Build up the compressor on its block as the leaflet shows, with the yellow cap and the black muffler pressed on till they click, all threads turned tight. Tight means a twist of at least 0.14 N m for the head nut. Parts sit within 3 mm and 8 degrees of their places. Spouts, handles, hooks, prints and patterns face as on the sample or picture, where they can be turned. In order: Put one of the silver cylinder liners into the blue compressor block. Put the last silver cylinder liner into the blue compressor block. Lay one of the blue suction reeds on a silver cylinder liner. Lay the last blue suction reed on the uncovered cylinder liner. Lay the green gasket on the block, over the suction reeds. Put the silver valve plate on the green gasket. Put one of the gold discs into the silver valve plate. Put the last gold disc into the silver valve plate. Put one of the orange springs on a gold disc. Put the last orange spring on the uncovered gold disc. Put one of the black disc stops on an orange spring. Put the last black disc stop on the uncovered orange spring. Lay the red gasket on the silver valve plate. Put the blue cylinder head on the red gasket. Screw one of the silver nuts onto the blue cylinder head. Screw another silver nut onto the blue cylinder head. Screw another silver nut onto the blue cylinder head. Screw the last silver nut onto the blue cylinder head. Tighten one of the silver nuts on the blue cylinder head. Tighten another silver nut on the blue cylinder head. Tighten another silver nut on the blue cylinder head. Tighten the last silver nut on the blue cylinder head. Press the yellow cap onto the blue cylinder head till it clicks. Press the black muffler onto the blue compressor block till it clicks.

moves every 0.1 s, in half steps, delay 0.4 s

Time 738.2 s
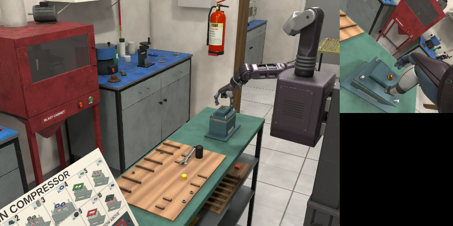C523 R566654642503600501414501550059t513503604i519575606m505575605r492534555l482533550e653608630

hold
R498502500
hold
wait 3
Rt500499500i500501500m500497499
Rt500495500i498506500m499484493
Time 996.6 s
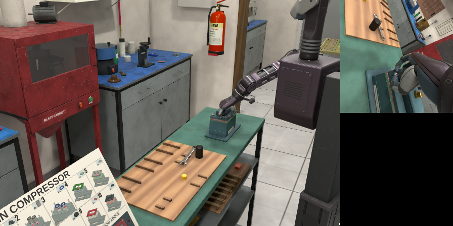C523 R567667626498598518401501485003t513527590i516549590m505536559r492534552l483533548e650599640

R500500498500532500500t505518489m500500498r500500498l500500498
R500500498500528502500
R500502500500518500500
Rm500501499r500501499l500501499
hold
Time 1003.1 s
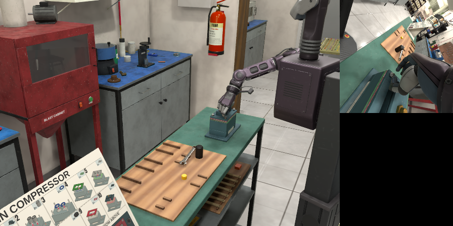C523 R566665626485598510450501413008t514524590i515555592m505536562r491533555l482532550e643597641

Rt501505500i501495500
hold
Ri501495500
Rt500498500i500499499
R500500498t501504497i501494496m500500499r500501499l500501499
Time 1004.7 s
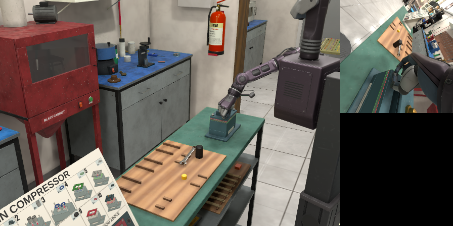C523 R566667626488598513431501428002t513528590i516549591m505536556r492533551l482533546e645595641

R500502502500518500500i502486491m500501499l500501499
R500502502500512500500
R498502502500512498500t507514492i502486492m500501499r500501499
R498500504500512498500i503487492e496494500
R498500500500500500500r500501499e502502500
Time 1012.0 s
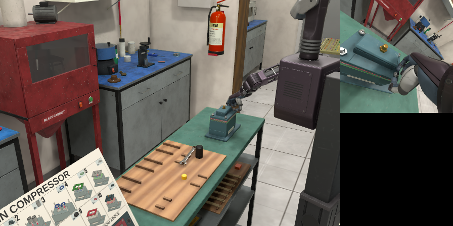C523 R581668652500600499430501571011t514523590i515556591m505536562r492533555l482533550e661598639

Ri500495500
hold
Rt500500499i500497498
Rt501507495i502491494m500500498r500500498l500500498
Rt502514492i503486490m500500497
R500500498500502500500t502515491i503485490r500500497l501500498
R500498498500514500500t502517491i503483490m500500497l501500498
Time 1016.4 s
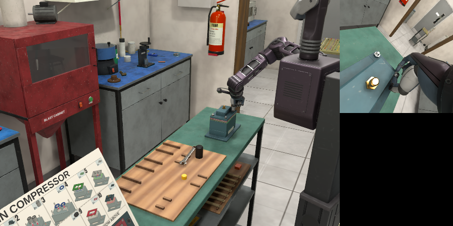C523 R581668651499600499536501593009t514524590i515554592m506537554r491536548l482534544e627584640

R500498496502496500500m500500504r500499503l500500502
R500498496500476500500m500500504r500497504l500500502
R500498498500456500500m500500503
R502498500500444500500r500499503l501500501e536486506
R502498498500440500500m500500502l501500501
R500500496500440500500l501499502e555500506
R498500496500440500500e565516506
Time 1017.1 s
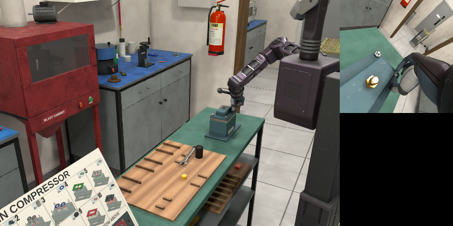C523 R581668651500600499526501596009t514524590i515554592m506537560r492534553l481534547e630584640

R500500500500440500500e570526503
R500498500500440502500l500500501
R500498498500440502500e568526497
R498498498500440500500
R500500500502442500500
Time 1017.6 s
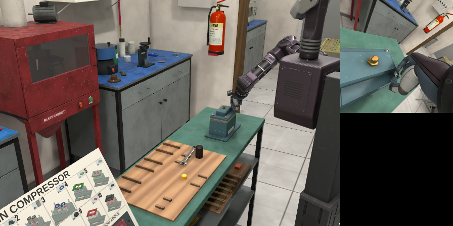C523 R581668651501600499475501597009t514524590i515554592m506537562r492533555l482533549e643585641

R498498500502444502500
R498498498500464502500
hold
hold
hold
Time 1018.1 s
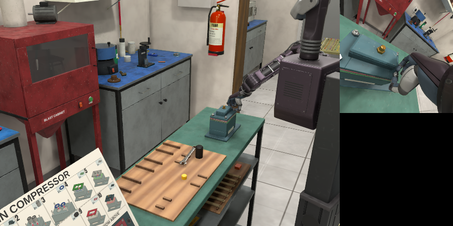C523 R581668652501600500431501572009t514524590i515554592m506537563r492533555l482533550e655587640

Rt501504501i501495500
hold
Rt500504500i500494499
Rt500499500i500498500
Rt500504497i501494496m500500499r500501499l500500499
Rt501511493i502488492m500500497r500500498l500500498
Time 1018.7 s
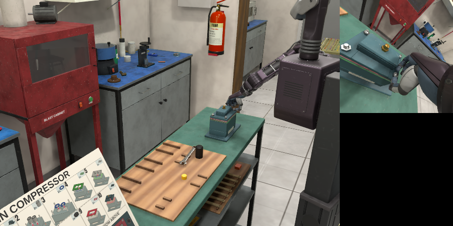C523 R581668652500600499423500564006t514526590i515552592m506537563r492533555l482533550e656586640

Rt502517490i503484489r500500497l501500498
Ri501485490m500500497l501500498
R500498496500506500500t503518491i498485491m500500497r500500498l501500498
R500500498500518500500i501484490r500500498
R502500500500528500500t505518490m500500497r500500498l500500498
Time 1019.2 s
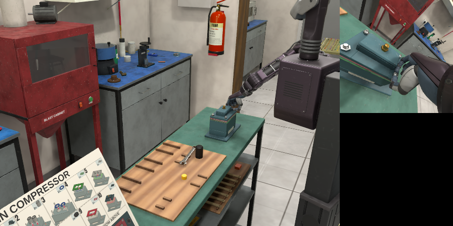C523 R581668652500600499423501564002t514527590i521548591m506537560r492534553l482533548e656586640

R502500500500532498500t505517490r500500498
R502502498500534498500t505515491i503485490m500500497r500500498l500500498
R502502498500534500500t504515492i503486492r500501498e492520501
R502502496500532500500t504514492i503487492m500500498l500501498
R502502496500532500500m500501498
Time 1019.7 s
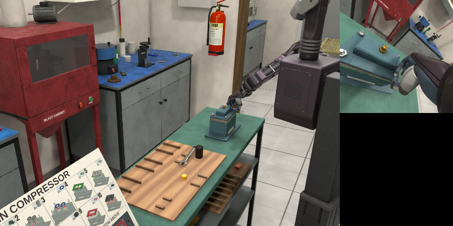C523 R581667652500600499434501575002t513528591i515549592m506537556r492533550l482533546e654588640

R502502496500532498500t504513493r500501499
R502502496500534500500l500501499
R502502496500534500500e472500502
R502502496500534500500
R502502496500532498500t505514493r500501499
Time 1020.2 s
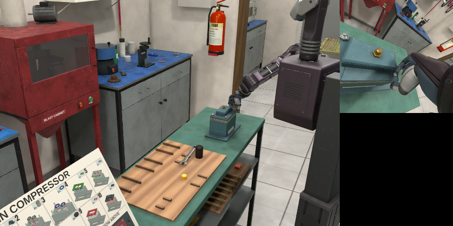C523 R581667652500600499458501591003t513527590i515549592m506538553r492534548l482534543e651591641

R502502494500532498500
R502502494500528500500
R502502494500522500500e478500499
R502502494500516500500
R502502494500512500500e486488501
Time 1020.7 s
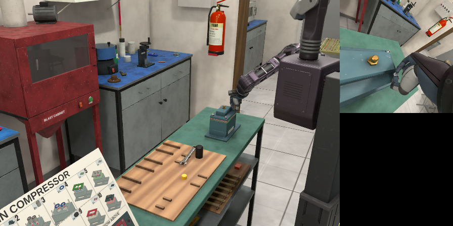C523 R581667652500600499482501598003t513527590i515549592m506538553r492535547l482535543e645591641

R500498496500496500500e504502500
hold
hold
hold
Rt506515492
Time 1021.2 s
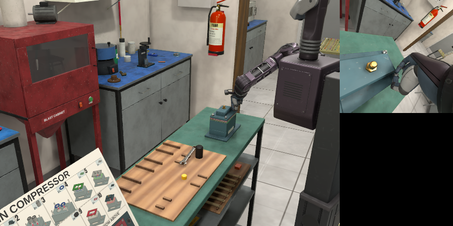C523 R581667652500600499495501600003t512527590i515549592m506538553r492536547l482535543e641591641

Rt504508496i502492496
Rt500501500i500499500
Rt500498500i500502500
Rt499495500i499504500
Rt499494501i499505500
Rt500497500i499505500m500500501r500500501l500500501
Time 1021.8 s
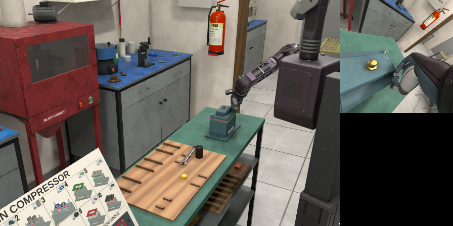C523 R581667652500600499493501600003t513527590i516549592m506538553r492536547l482535543e642592641

Rt501500500m500499505r500500503l500499503
Ri500501499r500499503
Rt502501500m500500505r500498505l501498504
Rm500500505r500499504l500500503
hold
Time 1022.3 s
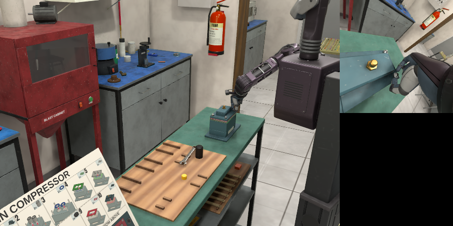C523 R581667651500600499493501600011t513523591i514555592m506537554r492536548l482535544e642592641

Rm500500503r500500502l500500501
Rl500500501
R500500498500498500500r500500502l501499502
R502500498500482500500
R504500496500464500500
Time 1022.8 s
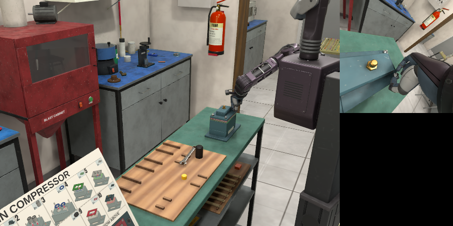C523 R581667652500600499493501600009t514524591i514555591m506537562r492534554l482533548e642592641

R504500496500454500500
R502500498500454500500
R500500498500468500500
hold
R498498498500496500500
hold
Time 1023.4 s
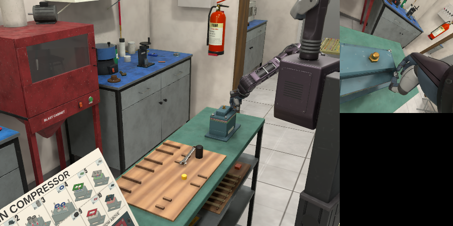C523 R582668651500600499466501594009t514524591i514555591m506537562r492534555l482533550e649591641

hold
hold
Rt500504500i500495500
hold
Rt500504500i501495500
Ri500496500
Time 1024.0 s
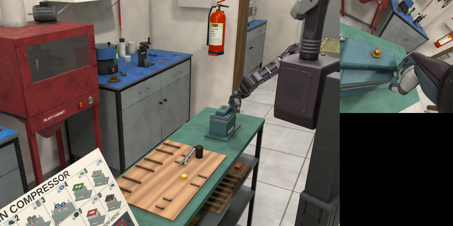C523 R582668652500600499459501591009t514524591i514555591m506537562r492534555l482533550e650591641

Rt500498500i500499500
Rt500504497i501494497m500500499r500500499l500500499
Rt502512493i503487492m500500497r500500497l500500498
Rt502518489i504482487
R500500496500504500500t502517490i504483488m500500497l501500498
R500500496500510500500t502519489i504481488m500500497r500500498l501500498
R500500496500516500500r500500498e486500501
R500500496500518500500t503518489m500500497r499500498l500500498
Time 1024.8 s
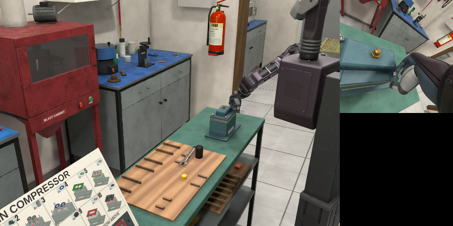C523 R582668652500600499460501591003t515528590i515549591m506537560r492534554l482533549e650591641

R500500496500520500500i504482488r499500498l500500498
R500500496500520500500t503516490i503483489m500500498r500500498
R500500494500520500500t503515491i503484490m500500498r500501498l500501498
R502500494502518500500t504514492i503485491r500501498
R502500494500518500500t504513492i503486491m500501498
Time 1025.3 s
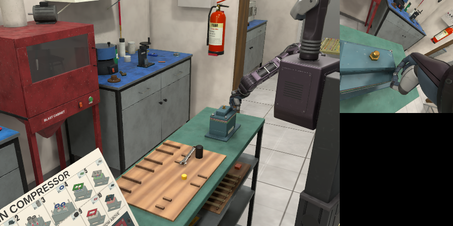C523 R582667652500600499470501595002t514528591i516549592m506537556r492534551l483533546e647591641

R502500496500518500500t504512493i502486491r500501499l500501499
R502502496500520500500i503487492r500501499e480500499
R502502494500520500500
R500500494500518498500i502486491e478494499
R502500494500512498500
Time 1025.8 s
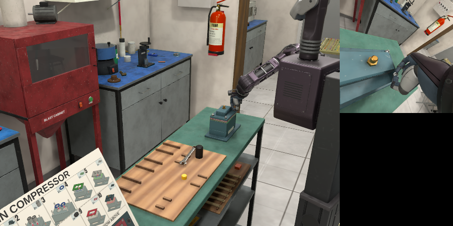C523 R581667652500600499486501599002t512528590i515549592m506538553r492535548l482534544e644592641

R502500494500508500500t505514493
R502500494500508500500e492494501
R502500494500508500500
R502502494500508500500
R502502496500506500500
